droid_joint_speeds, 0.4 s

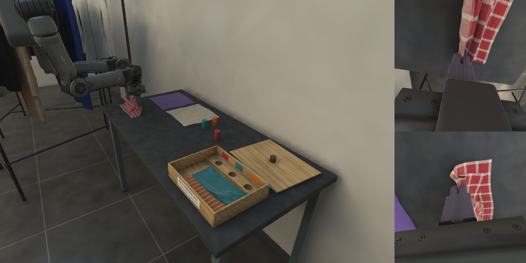R joints 7 -3 -20 86 -7 -94 -64, 448 -82 825, 0 0 -100, -100 -2 0, 2. L joints 6 -4 -14 88 -23 -95 -52, 444 99 825, 0 0 -100, -100 -2 0, 3. Torso joints 526. Base. Camera 16 -1452 1402, 47 74 -48, 85 -53 1

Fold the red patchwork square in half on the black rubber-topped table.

[0.17, -0.03, 0.02, -0.36, 0.00, 0.19, -0.01, 1.00, 0.19, 0.03, -0.03, -0.36, 0.03, 0.20, 0.00, 0.94, 0.000, 0.000, 0.000, 0.000]
